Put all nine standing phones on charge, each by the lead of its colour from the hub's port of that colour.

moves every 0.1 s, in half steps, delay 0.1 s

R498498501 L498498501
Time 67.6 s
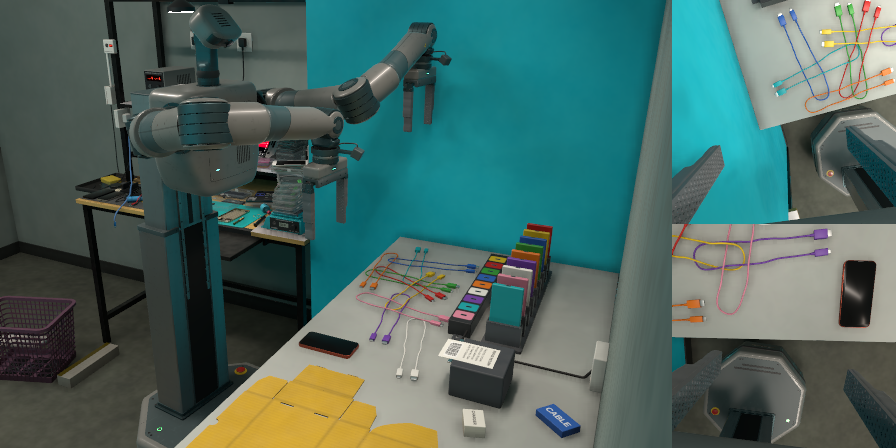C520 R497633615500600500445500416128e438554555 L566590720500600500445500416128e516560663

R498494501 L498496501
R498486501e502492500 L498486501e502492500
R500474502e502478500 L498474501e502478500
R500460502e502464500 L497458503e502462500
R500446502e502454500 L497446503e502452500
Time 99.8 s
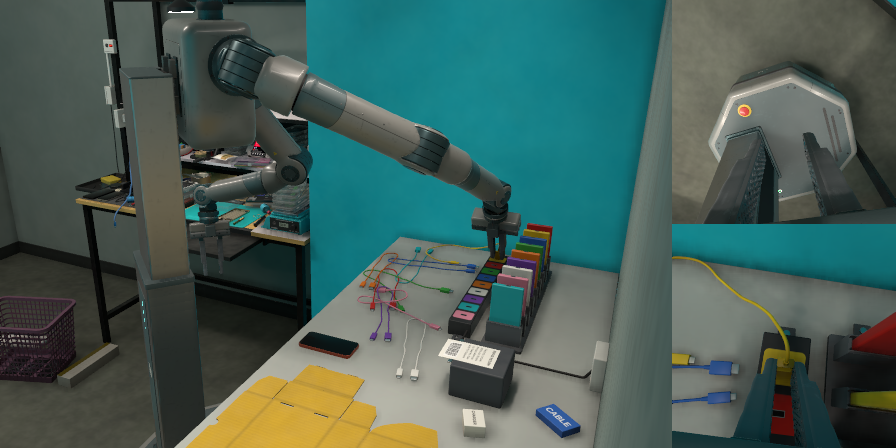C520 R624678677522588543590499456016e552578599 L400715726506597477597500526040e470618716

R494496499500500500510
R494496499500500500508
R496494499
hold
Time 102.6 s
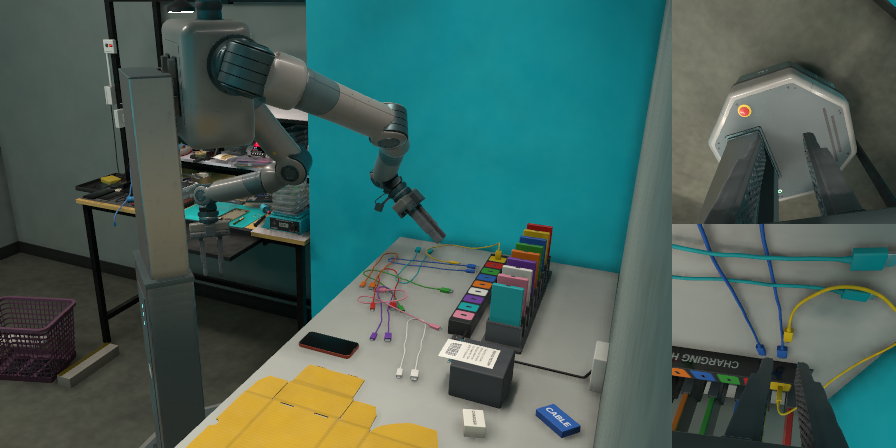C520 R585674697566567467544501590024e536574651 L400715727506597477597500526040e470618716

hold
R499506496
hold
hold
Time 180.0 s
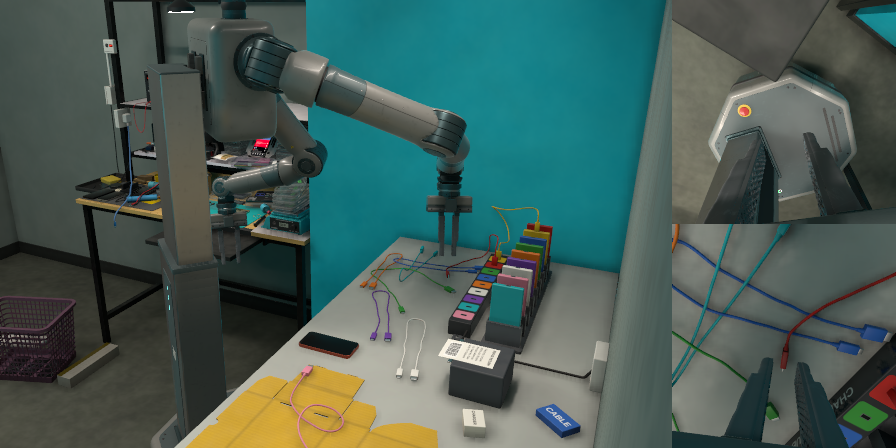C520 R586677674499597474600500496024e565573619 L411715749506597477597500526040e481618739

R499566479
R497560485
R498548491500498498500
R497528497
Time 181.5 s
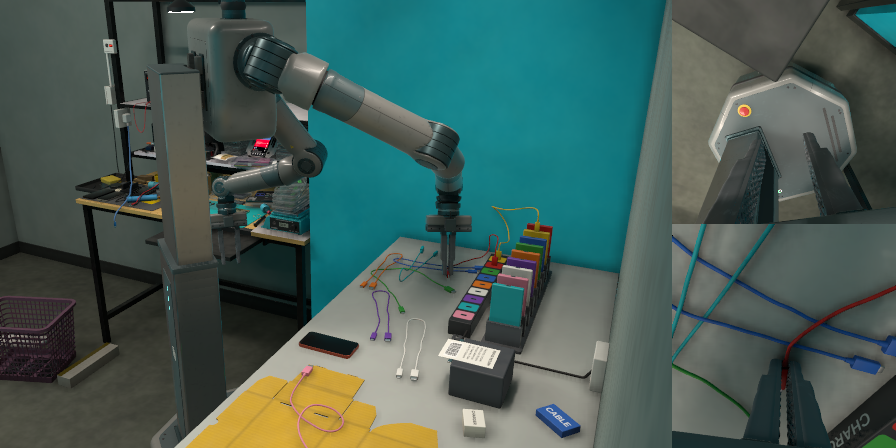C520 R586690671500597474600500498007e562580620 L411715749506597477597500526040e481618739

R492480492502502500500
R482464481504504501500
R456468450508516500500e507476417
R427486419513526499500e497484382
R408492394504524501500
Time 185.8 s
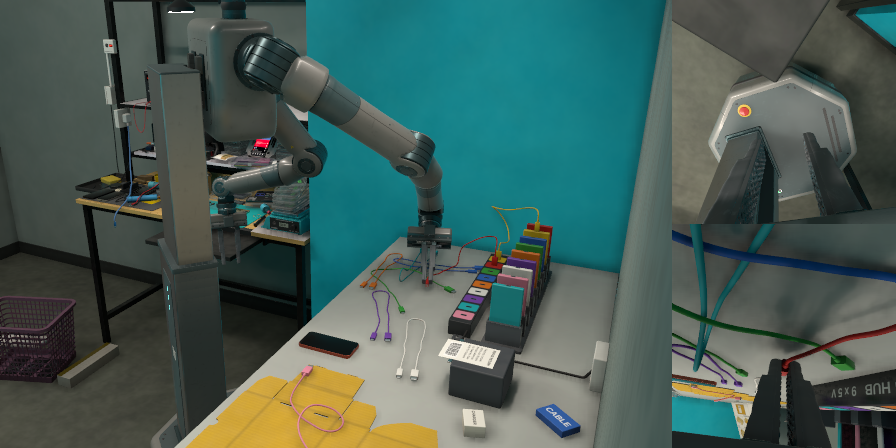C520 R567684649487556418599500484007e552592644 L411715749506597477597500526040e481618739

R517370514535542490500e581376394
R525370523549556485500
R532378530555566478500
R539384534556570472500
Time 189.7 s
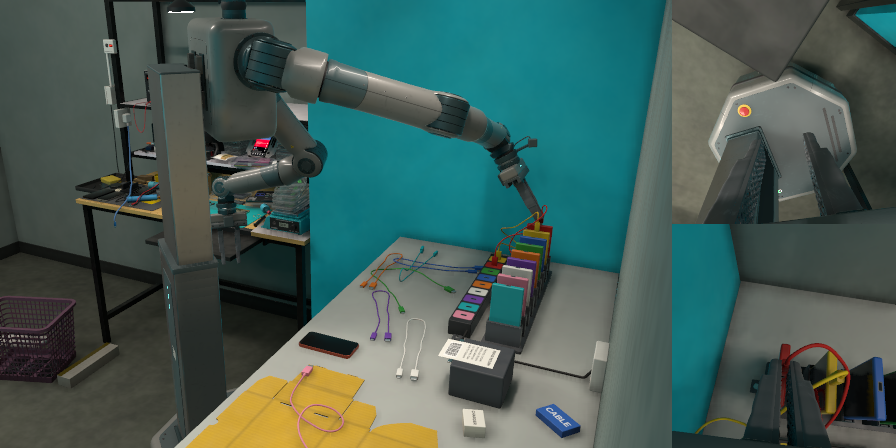C520 R651647674550583476456500410007e568563627 L411715749506597477597500526040e481618739

R496528499
R494530499
R494528499
R494526499
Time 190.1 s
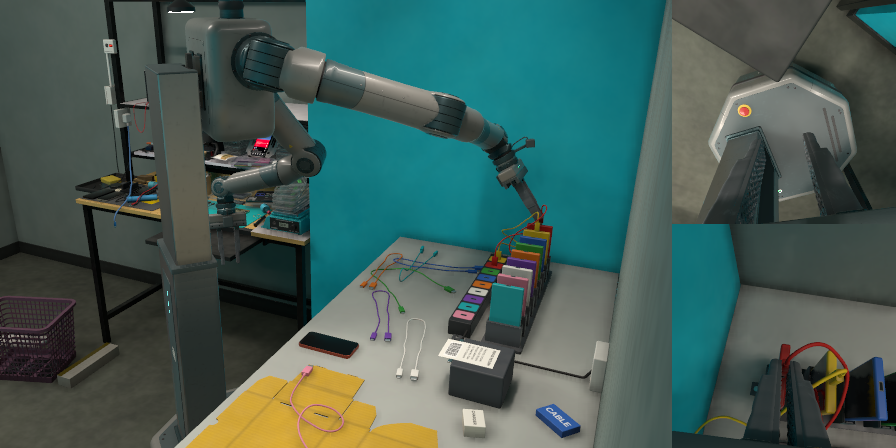C520 R651647675552582475456500410007e568564628 L411715749506597477597500526040e481618739

hold
hold
R494506499
R494490499
R494484499
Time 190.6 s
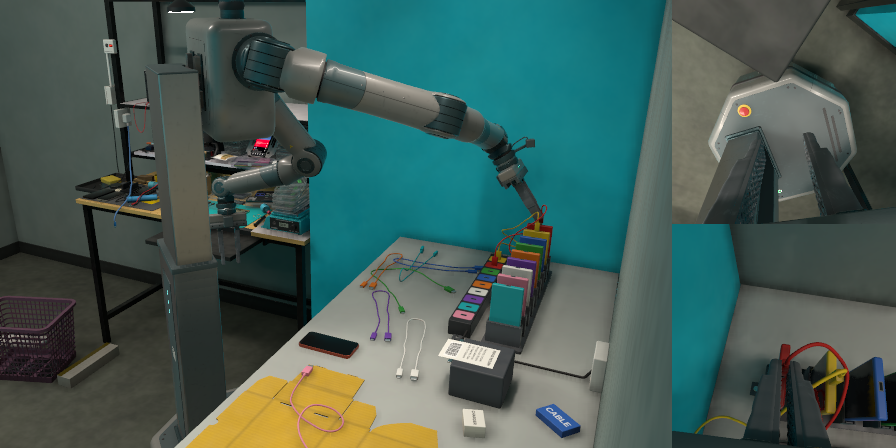C520 R651647675552582475456500410007e568564628 L411715749506597477597500526040e481618739

R494480499
hold
hold
hold
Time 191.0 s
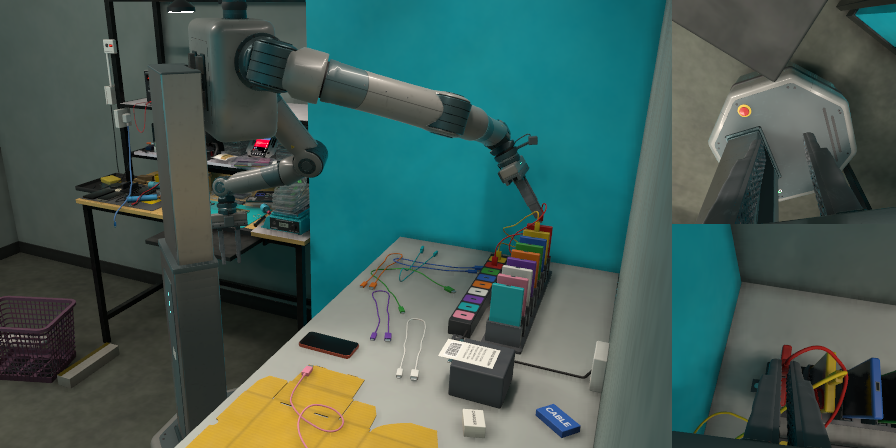C520 R651645675550583476456500410007e569562626 L411715749506597477597500526040e481618739

hold
hold
hold
hold
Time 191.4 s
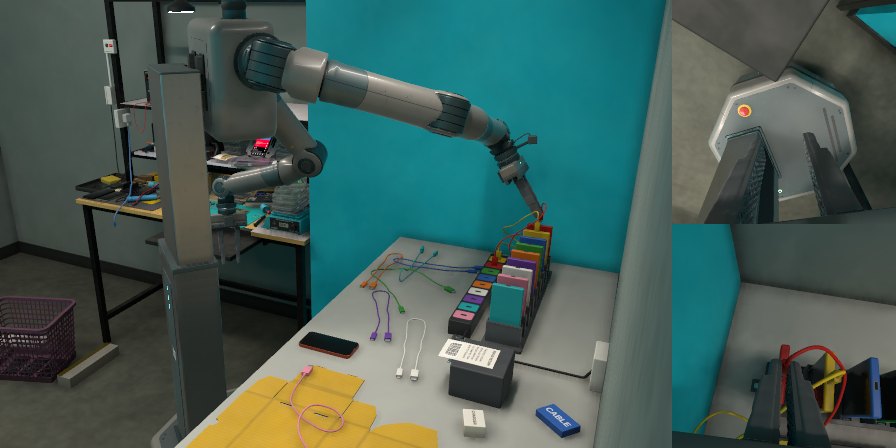C520 R651645675550583476456500410007e569562626 L411715749506597477597500526040e481618739

hold
hold
hold
R497496497
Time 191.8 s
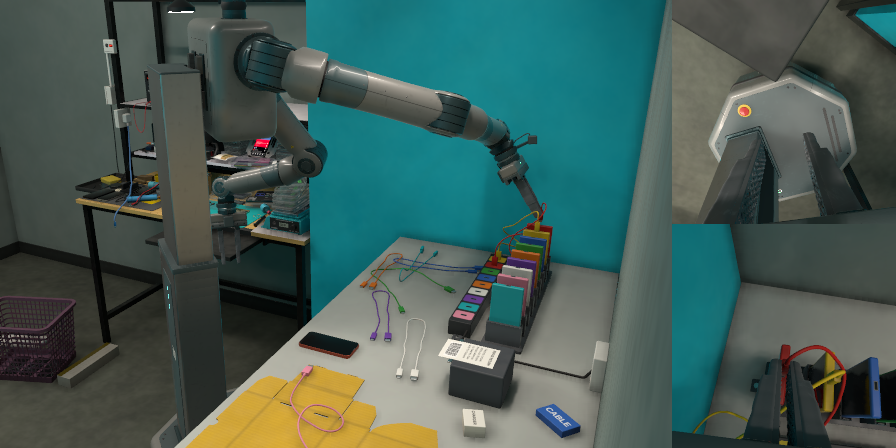C520 R651645674550583476456500410007e569562625 L411715749506597477597500526040e481618739

hold
hold
hold
R498498500
hold
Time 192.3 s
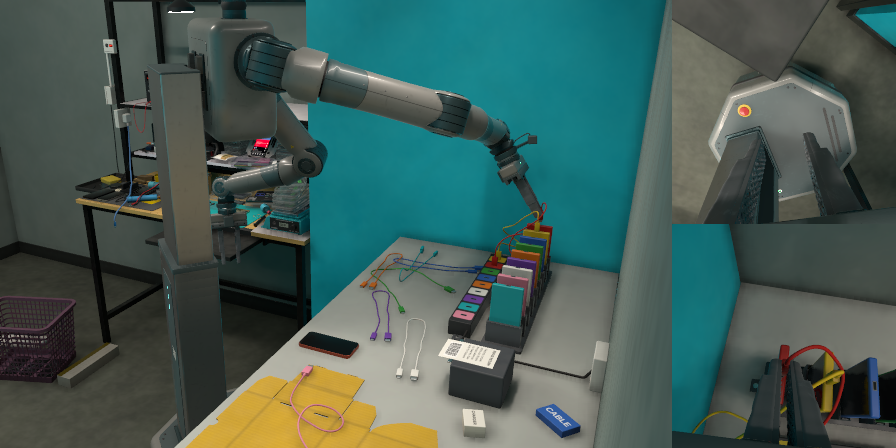C520 R650645674550583476456500410007e569562625 L411715749506597477597500526040e481618739

hold
hold
hold
hold
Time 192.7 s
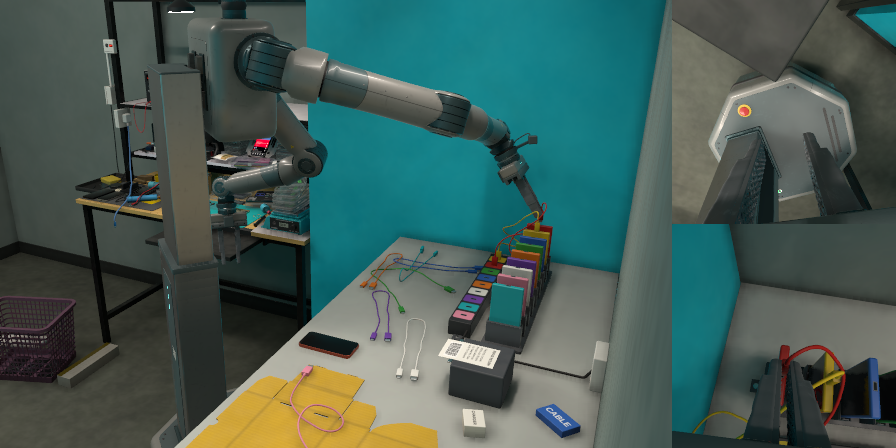C520 R651645674550583476456500410007e569562625 L411715749506597477597500526040e481618739

R498504500
R500508500
R498512500
R498510500
R498514500
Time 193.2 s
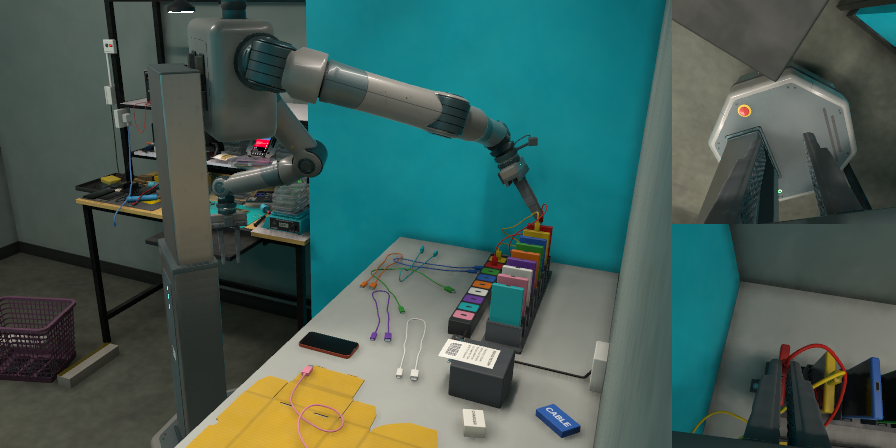C520 R651646674550583476456500410007e568563626 L411715749506597477597500526040e481618739

R498518501
R496524501
R494530499
R494530499
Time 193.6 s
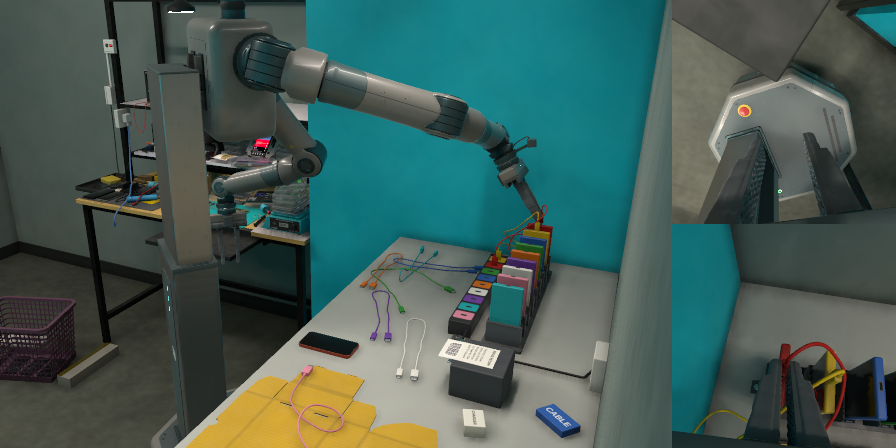C520 R651647675551582475456500410007e568564627 L411715749506597477597500526040e481618739

R492530498
hold
R492528498
hold
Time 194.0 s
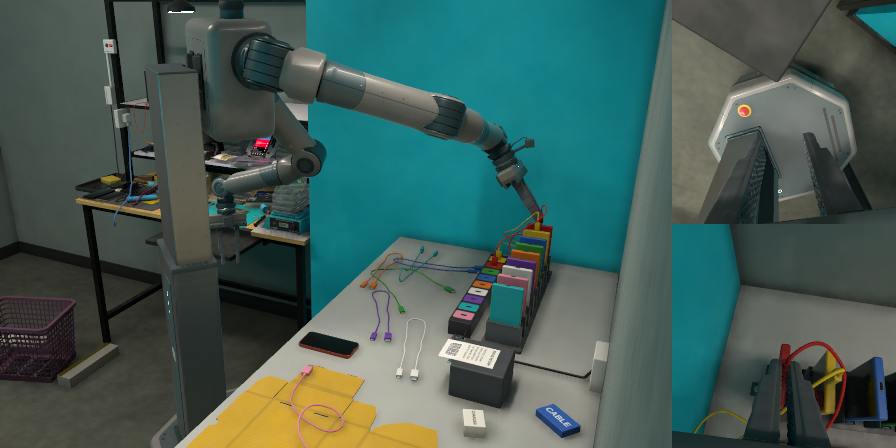C520 R651647675552581474456500410007e568565628 L411715749506597477597500526040e481618739

hold
R492508498
R492492498
R492486498
R494482499
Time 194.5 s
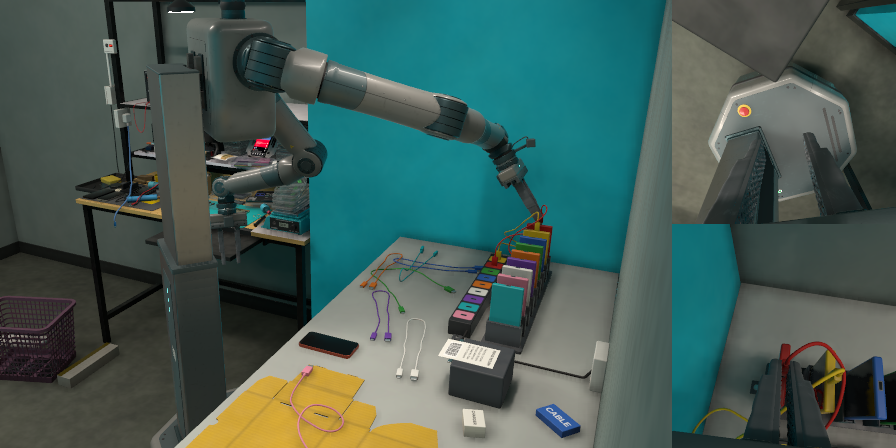C520 R651647675550583475456500410007e568564627 L411715749506597477597500526040e481618739

R494482499
hold
hold
hold
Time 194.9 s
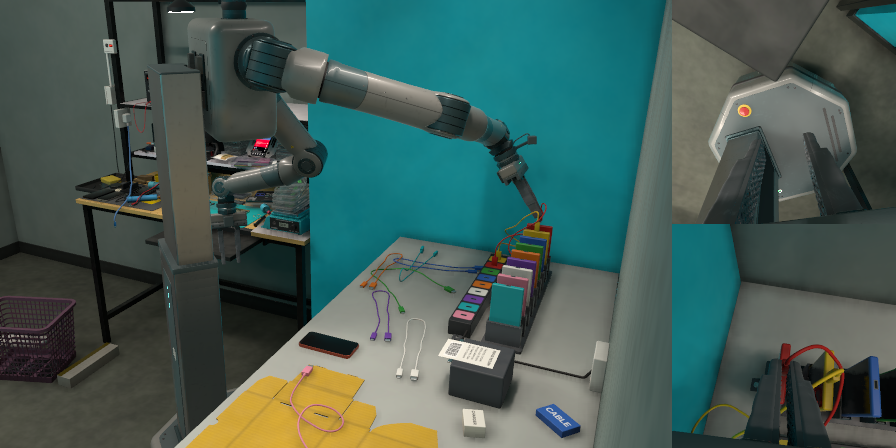C520 R650645674550583476456500410007e569563625 L411715749506597477597500526040e481618739

hold
hold
hold
hold
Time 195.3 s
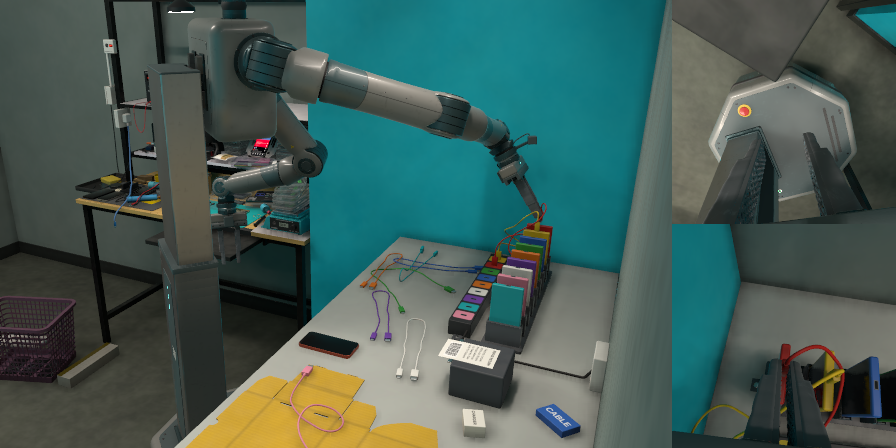C520 R650645675550583476456500410007e568563625 L411715749506597477597500526040e481618739

hold
hold
R498498500
R498504500
R498508500
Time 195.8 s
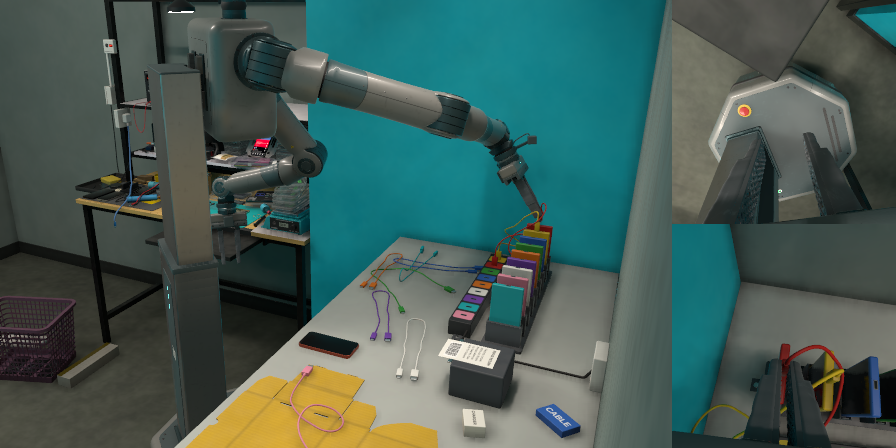C520 R650645674550583476456500410007e568563625 L411715749506597477597500526040e481618739

R498510500
R498508500
R498512500
R498516500
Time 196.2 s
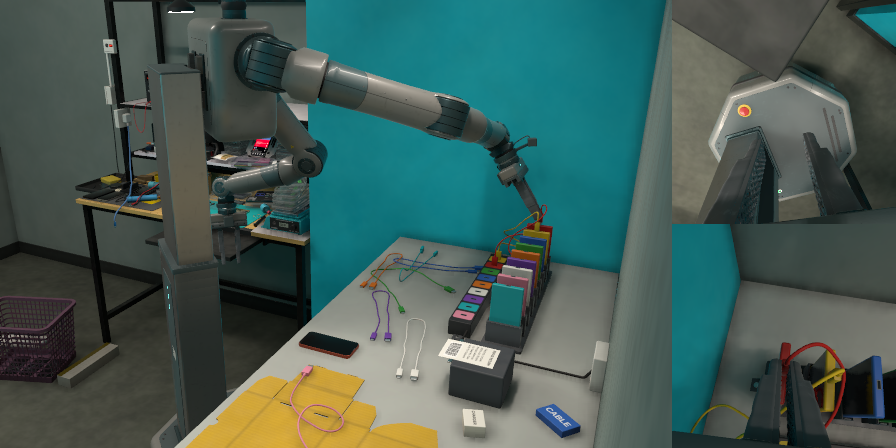C520 R651647674550583476456500410007e568564626 L411715749506597477597500526040e481618739

R496524499
R496528501
R494526501
R494522501
